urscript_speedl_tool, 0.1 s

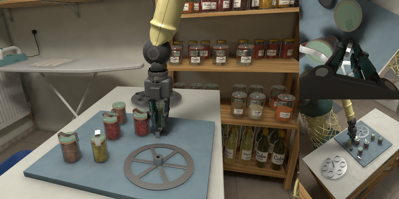R 16 335 651, 0 100 0, 96 0 -28, 21. Base. Camera 410, -2 37 93, 100 6 0

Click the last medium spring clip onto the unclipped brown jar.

speedl(in_tool([0.004, -0.002, 0.039, 0.00, 0.00, 0.00]), a=5)
rq_move(208)
set_base([0.000, 0.000, 0.00])
